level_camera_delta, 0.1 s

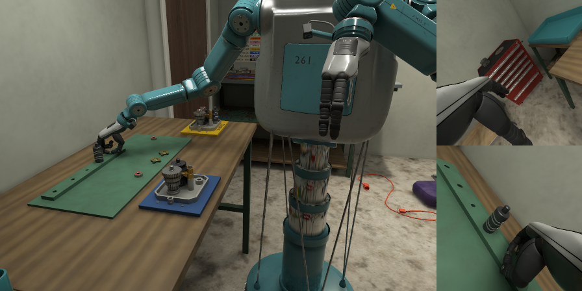R -425 454 1076, -7 100 0, -100 -7 -5, 0, tips 17 35 105, 19 56 107, 6 44 69. L 195 156 511, 0 100 0, 40 0 91, 96, tips 15 12 123, 21 -106 124, 4 -106 125. Base. Camera 471, -1 37 93, 100 2 0

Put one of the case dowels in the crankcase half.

R500485500500500500501t500505498i500495498m500500497 L500500500 B500500500
